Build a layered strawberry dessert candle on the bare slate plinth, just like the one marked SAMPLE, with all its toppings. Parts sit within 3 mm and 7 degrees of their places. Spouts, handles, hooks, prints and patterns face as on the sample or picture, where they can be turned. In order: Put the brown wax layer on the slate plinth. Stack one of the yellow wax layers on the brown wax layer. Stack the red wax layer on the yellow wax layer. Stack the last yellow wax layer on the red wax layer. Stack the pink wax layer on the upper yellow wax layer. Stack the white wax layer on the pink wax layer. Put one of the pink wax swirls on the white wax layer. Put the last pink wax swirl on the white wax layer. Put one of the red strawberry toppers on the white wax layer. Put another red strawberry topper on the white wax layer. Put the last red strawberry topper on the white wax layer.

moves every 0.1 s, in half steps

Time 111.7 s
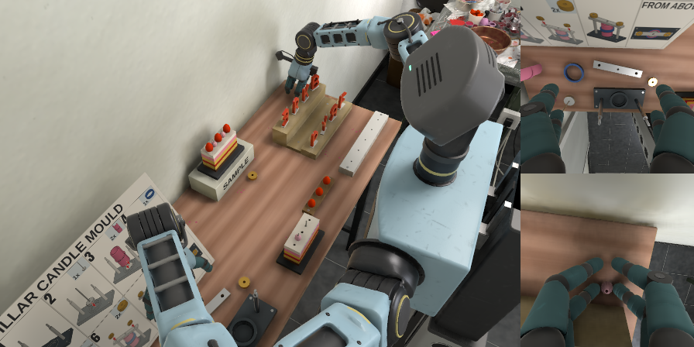C551 R522739534483598507542500591007t519489631i519512631m481514631r481483631e587657485 L454692336500600500552500585112t519566631i519434631m481434631r481566631e490622271

Rt500505500i500495500m500496500r500499500
Rt500505500i500495500m500496500r500499500
Rt500505500i500495500m500496500
Ri500495500m500496500
R502502500m500495500
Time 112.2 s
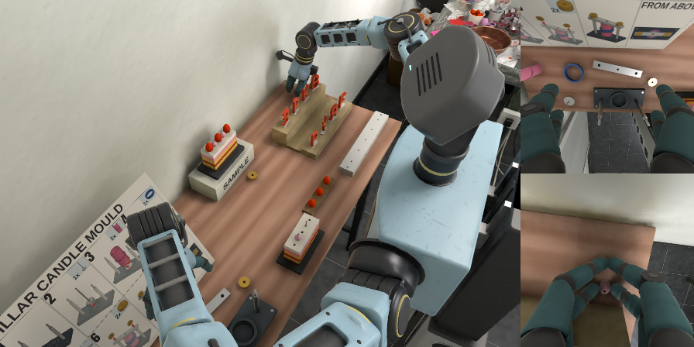C551 R522739535483598508542500591000t519494632i519508632m481511631r481481631e587657485 L454692337500600500552500585112t519566631i519434631m481434631r481566631e490622271

Rt500502499i500497499m500499500r500501500
Rt500505498i500493497m500495498r500506498
R502502498
Rt500505498m500495498r500507498
hold
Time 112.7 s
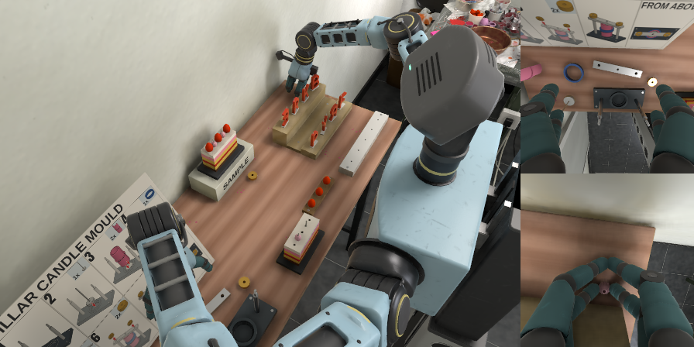C551 R522739535483598508542500591000t519495632i519507632m481510631r481482631e587657485 L454692337500600500552500585112t519566631i519434631m481434631r481566631e490622271

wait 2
Rt500504498i500494497r500505499
hold
R502496498
R502492498
R502478498500496500500t500503498
R502460498500490500500i500495497
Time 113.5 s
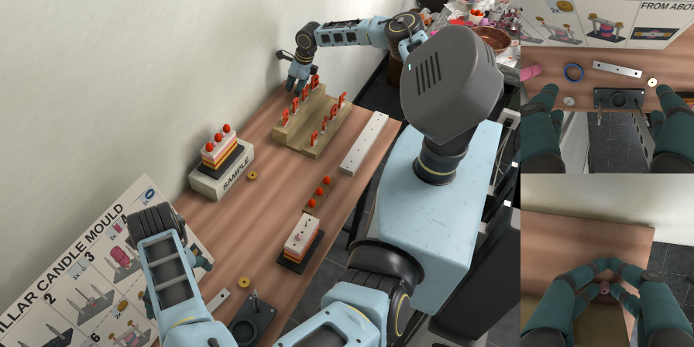C551 R522738535483598508542500591000t519495631i519507632m481510631r481482631e587657485 L454692337500600500552500585112t519566631i519434631m481434631r481566631e491622271

R504436499500482500500
R504414499500474500500
R502398500500464500500
R502386498500458500500t500503499
R501384492500454500500
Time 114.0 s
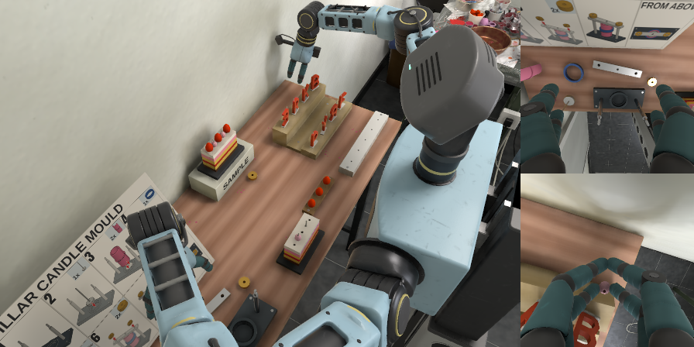C551 R523721535482598504523500597000t519495631i519507631m481510631r481482631e591653485 L454692337500600500552500585112t519566631i519434631m481434631r481566631e490622271

R501390484500452500500t500502499
R502408465500450500500i500496498e512474498
R500430443500450500500
R500454419500450500500
R501478398500452498500
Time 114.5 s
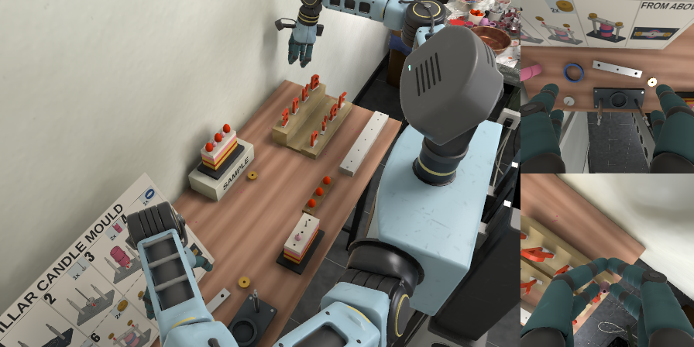C551 R522703527481598498488499599000t519494631i519507631m481510631r481482631e596648484 L454692337500600500552500585112t519566631i519434631m481434631r481566631e491623271

R502494384500452498500
R501502376498450498500
R500504372498450500500
R500506372498450500500
R500506370498450500500
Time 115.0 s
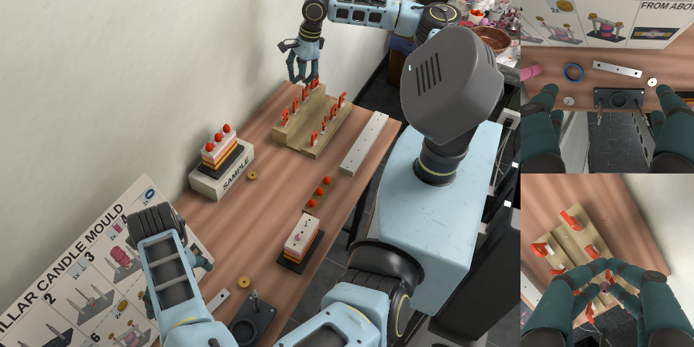C551 R522702502483598493454499589000t519494631i519507631m481510631r481482631e605651483 L454692337500600500552500585112t519566631i519434631m481434631r481566631e491623271

R500506370498450498500
R500508370498450498500
R500508372498450498500e498494500
R502508372498452500500e492492501
R502506370496452501500e484486503
